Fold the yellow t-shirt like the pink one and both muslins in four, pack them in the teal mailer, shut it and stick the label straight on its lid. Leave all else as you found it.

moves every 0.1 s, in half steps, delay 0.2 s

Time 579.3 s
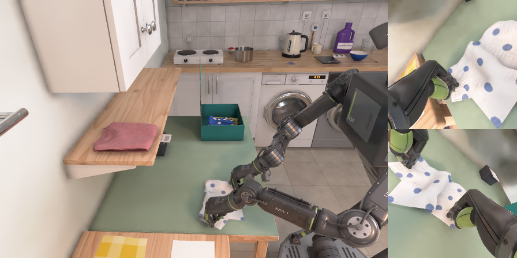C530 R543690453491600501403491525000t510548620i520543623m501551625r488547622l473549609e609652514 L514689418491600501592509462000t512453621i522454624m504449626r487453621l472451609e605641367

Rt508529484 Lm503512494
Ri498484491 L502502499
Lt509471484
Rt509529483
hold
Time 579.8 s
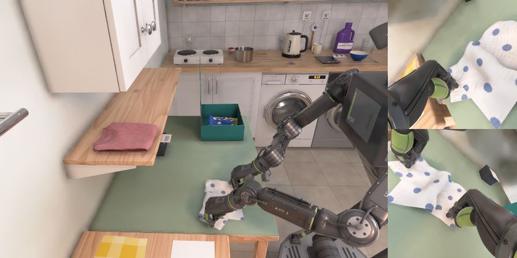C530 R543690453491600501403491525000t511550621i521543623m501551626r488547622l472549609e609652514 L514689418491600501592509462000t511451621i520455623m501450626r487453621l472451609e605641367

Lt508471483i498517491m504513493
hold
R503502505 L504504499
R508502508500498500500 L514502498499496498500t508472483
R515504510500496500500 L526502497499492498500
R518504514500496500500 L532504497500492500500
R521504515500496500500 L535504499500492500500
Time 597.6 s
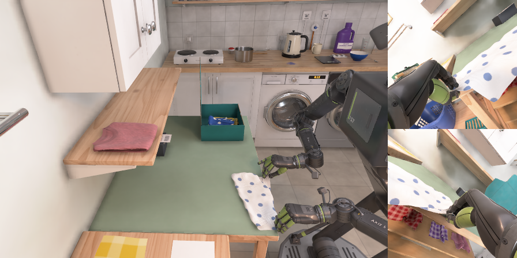C530 R577690475439579502421438503000t515537625i521551626m504548626r488548622l472591609e639661549 L571689411439579503579561497001t516469623i521455624m504452624r487453621l472451609e662651346

Rt502525489i498487494m501493496l500499500 Lt503470488i498515493m501508496
Rt505538480i497479490m501489494l500498501 Lt505461480i497520489m501510494
Rt506540477i497477488m501488493l500498501 Lt505462481
Rl500498501
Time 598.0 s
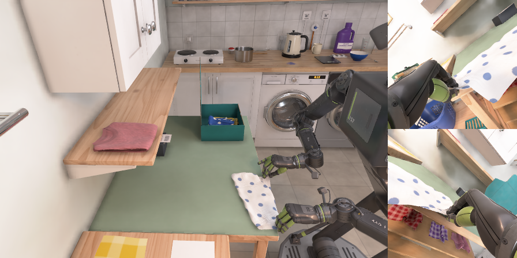C530 R577690475439579502421438503000t514540625i521551626m504548626r488547622l472590609e639661549 L571689411439579503579561497000t515467624i520454624m504456624r487453621l472451609e662651345

Rl500499500
hold
Lt505467483
R500496500 L500498500
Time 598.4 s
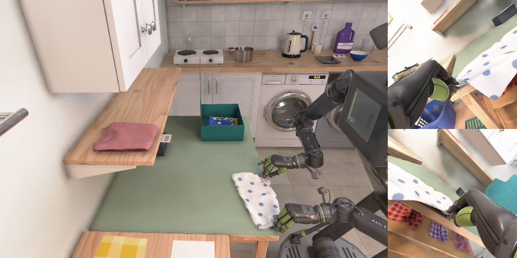C530 R577690475439579502421438503000t515543624i522550626m505547626r488547622l472587610e639661549 L571689411439579503579561497000t515461623i522452625m505457623r487453621l472451609e662651345

R492478500501500496500 L492480500499498496500
R482456501499500490500 L482458501497498490500
R475446500498500486500e468484503 L476444502498500486500
R475444500500500484500e463482500 L476442502498500486500
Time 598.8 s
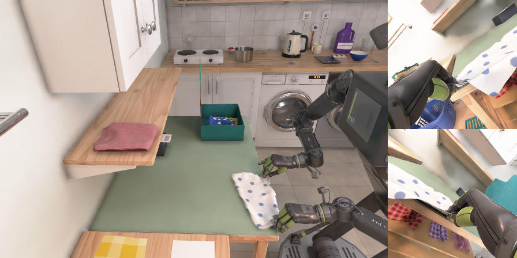C530 R577688474440580503420439503000t515543624i522550626m505547626r488546622l472585610e638660549 L571688411440580502580561498000t514459622i522452625m505456624r487453621l472451609e661651345

R475442500500500485500e464484495 L476442502498500486500i496521489
R480442501498500486500e465486493 L478442502498500486500t506469483
R480442501498500486500e462484492 L480442501500500485500
R480440501498500486500e459482488 L480442503500500485500
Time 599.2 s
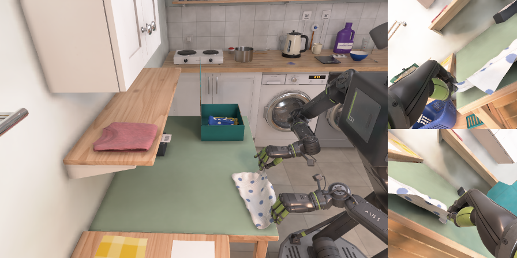C530 R571676474449586502414449503000t515543624i522550626m505547626r488546622l472585610e631657549 L566676411448586501585552497000t514458622i522452625m505455624r487453621l472451609e652649344

R480440501498500486500 L480442501498500486500
R480442501499500488500 L480442503498500486500e443484505
R480442503501500487500 L480442503501500487500e442482507
R480442503500500485500 L480442501501500487500e443484511
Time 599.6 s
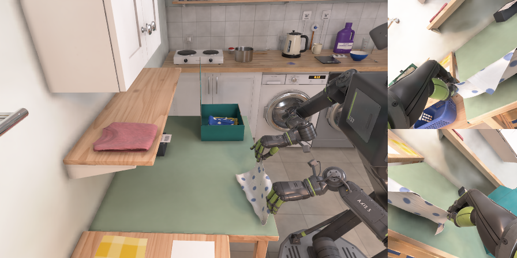C530 R567664474458591501409458503000t515543624i522550626m505547626r488546622l472585610e623653546 L561664411458591501591542496000t514458622i522452625m505455624r487453621l472451609e641646344

R486440502499500488500 L484442500499500490500e447484512
R490438501498502492500 L488438501500500492500e452482513
R492438502498502494500 L492438502500500492500e452480515
R492440502500500492500 L492440502500498492500
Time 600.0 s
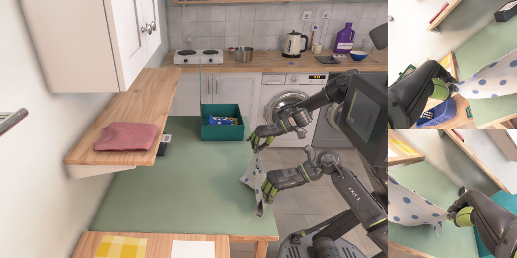C530 R563652475467594501406467503000t515543624i522550626m504548626r488546622l472585610e614648542 L557652412466594501594534496000t514458622i522452625m505455624r487453621l472451609e629642345

R492440502500500492500 L492440502498498492500
R492440500500500492500 L490438503498500494500
R492440500498500492500e455434502 L490440501500500494500
R492438500498500494500e451402526 L492440500500500492500
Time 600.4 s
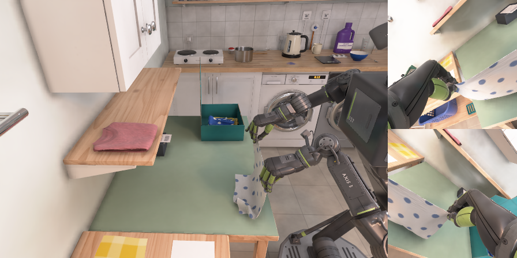C530 R561639475472596501404472504000t515543624i522550626m504548626r488546622l472585610e606642537 L555639412472596500596528497000t514458622i522452625m505455624r487453621l472451609e618638349

R493436504498500494500e457398526 L492440502500500492500e455460516
R495438503498500492500e469412517 L493440504500500492500e458446505
R494440502500500492500e475422509 L492440502500500494500e464432495
R494440500500500492500e481430505 L492440500498500494500e471426491
